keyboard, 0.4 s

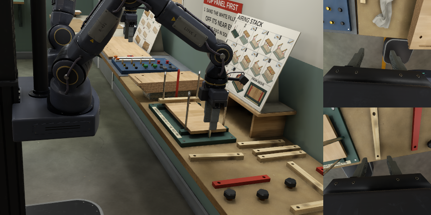R 189 473 1126, 0 100 0, 21 0 -98, 50. L -132 378 1883, 0 100 0, 32 0 -95, 66. Base. Camera 606, 3 36 93, 100 -8 0

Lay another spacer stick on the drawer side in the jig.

R> d1 f62 w1 x6
